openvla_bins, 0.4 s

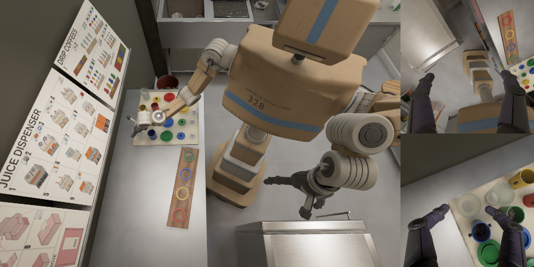R -382 -21 1157, -44 22 87, 44 -79 42, 70, tips 0 -44 146, 0 43 147. L 269 176 558, 0 46 89, -88 -42 22, 126, tips 0 75 146, 0 -74 147. Base. Camera 1134, 0 -46 -89

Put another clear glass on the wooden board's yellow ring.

124 126 134 130 129 134 142 128 128 128 128 128 128 128 128 128 128 128 128 255 128 128 128 128 128 128 128 128 128
